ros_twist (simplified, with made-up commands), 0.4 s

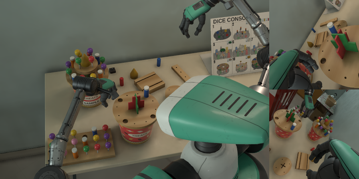R 479 -370 357, -1 0 -100, 49 87 -1, 22, tips 15 28 125, 24 65 126, 7 65 126, -10 40 66, -22 40 59. L 537 30 194, 1 -4 -100, -40 92 -3, 28, tips 15 -26 124, 23 -69 125, 6 -68 125, -10 -40 66, -21 -39 60. Base. Camera -137 486 1126, 51 -45 -73, -66 -75 0

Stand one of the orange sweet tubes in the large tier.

right_twist: {linear: {x: 0.000, y: 0.000, z: 0.000}, angular: {x: 0.00, y: 0.00, z: 0.00}}
right_gripper: {position: 0.022}
right_thumb: {thumb_x: 0.000, thumb_y: 0.000, thumb_z: 0.000}
right_index: {index_x: 0.000, index_y: 0.000, index_z: 0.000}
right_middle: {middle_x: 0.000, middle_y: 0.000, middle_z: 0.000}
right_ring: {ring_x: 0.000, ring_y: 0.000, ring_z: 0.000}
right_little: {little_x: 0.000, little_y: 0.000, little_z: 0.000}
left_twist: {linear: {x: -0.001, y: 0.184, z: -0.128}, angular: {x: 0.02, y: 0.00, z: 0.00}}
left_gripper: {position: 0.028}
left_thumb: {thumb_x: 0.000, thumb_y: 0.000, thumb_z: 0.000}
left_index: {index_x: 0.000, index_y: 0.000, index_z: 0.000}
left_middle: {middle_x: 0.000, middle_y: 0.000, middle_z: 0.000}
left_ring: {ring_x: 0.000, ring_y: 0.000, ring_z: 0.000}
left_little: {little_x: 0.000, little_y: 0.000, little_z: 0.000}
cmd_vel: {linear: {x: 0.000, y: 0.000}, angular: {z: 0.000}}
